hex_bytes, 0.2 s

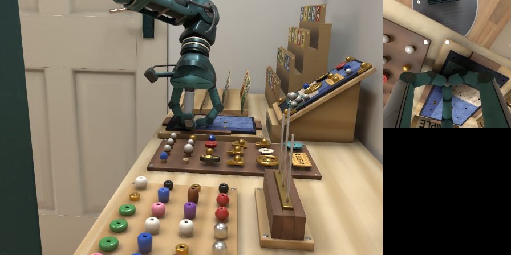R 7 241 847, 1 100 1, 19 -1 98, 8, tips 0 -11 135, 11 6 135, -11 6 135. Base. Camera 248, 0 27 96, 100 -2 0

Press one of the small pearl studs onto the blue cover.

7EB80B77F800800800FFF8007788738C787A8C374387C8C7800800800
